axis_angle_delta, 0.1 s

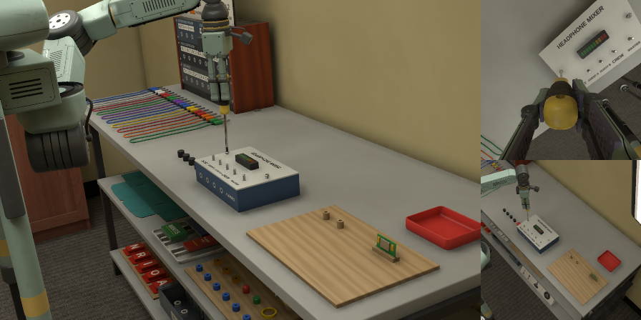R 665 135 225, 0 0 -100, -69 -72 0, 30. Base. Camera -8 -1182 576, 44 83 -34, 86 -50 -8

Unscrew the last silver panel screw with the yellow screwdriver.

position: 0.0 0.1 -0.2; rotation: 0.00 0.00 1.00 29.0; gripper: 1.9
